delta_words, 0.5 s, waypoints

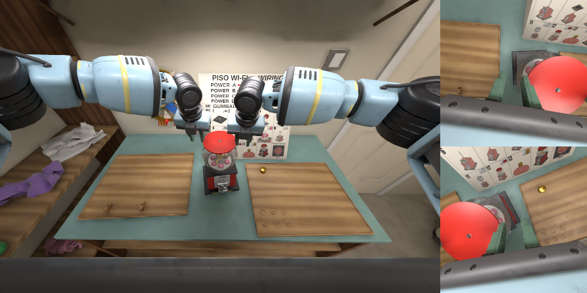R 83 369 403, 3 97 22, 99 -1 -12, 29. L -87 367 425, 2 98 22, 99 1 -12, 29. Base. Head 0 44. Camera 626, 0 70 72, 100 0 0

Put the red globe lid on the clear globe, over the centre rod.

R left 3 down 4 near 6 tipnear 2 ccw 1 tipleft 1 open 1 L right 4 down 4 near 6 tipnear 2 open 1 B500500500
